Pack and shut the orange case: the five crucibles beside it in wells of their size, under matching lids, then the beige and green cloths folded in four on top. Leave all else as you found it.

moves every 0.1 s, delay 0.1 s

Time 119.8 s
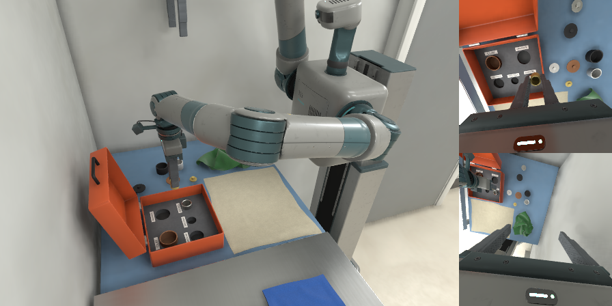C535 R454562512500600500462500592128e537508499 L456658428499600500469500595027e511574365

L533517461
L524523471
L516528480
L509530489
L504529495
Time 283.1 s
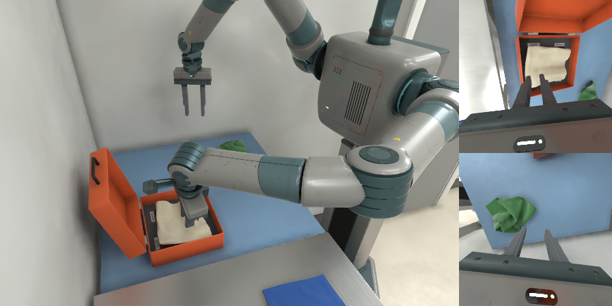C535 R465635504500600500400500503048e516508470 L469655388489594531458467585022e557579342

hold
hold
hold
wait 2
L503498504499498499500
L506497509499495498503
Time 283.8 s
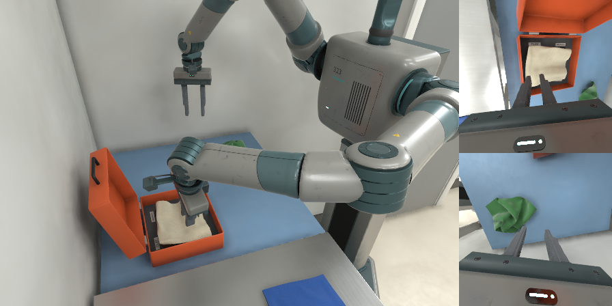C535 R465635504500600500400500503048e516508470 L470654389490595529457469585022e557578343

L512495517497490497500
L516493524496486496500e498481504
L520491531495483495500
L522489535495481494505
L524489537494479493500
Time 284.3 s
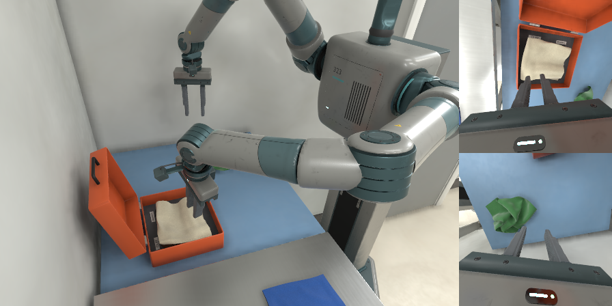C535 R465635504500600500400500503048e516508470 L474652396490597524443475579030e557572343

L524489537494479493500
L525490538494479493500
L525491538494479493505
L524492540495478493500e485476525
L524495543496478494500
